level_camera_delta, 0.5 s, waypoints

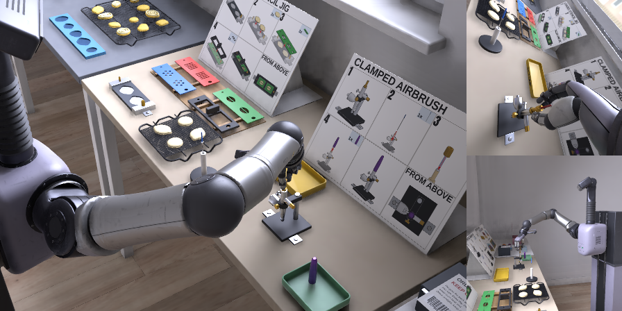R 102 833 1005, 0 100 -1, 26 1 97, 16, tips 12 25 104, 20 54 105, 5 53 106, -8 34 54. Base. Camera 972, -1 61 80, 100 1 0

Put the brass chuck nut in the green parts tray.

R499498501501617500501t500500500i500500500m500500500r500500500
